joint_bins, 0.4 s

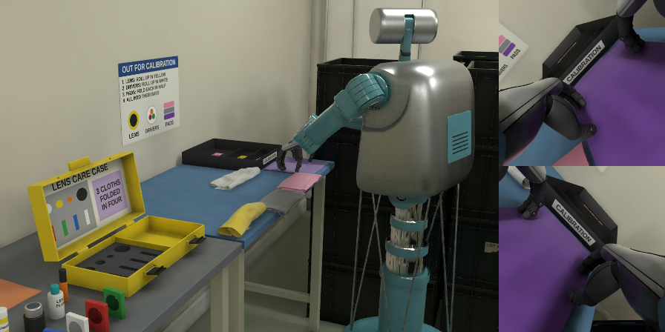R joints 45 22 -34 73 37 -60 -1, 615 -194 837, 1 0 -100, 92 39 1, 43, tips 15 19 124, 21 75 125, 4 78 125. L joints 57 -4 -68 66 7 -84 77, 556 -29 837, 1 0 -100, -96 -27 -1, 43, tips 15 -19 124, 21 -76 125, 4 -78 125. Torso joints 324. Base. Camera -883 1774 1462, 66 -71 -26, -73 -68 1

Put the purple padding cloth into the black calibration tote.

128 128 128 128 128 128 128 58 128 134 127 128 123 127 128 124 127 128 128 128 128 128 128 128 60 129 123 127 128 132 127 128 132 127 128 128 128 128
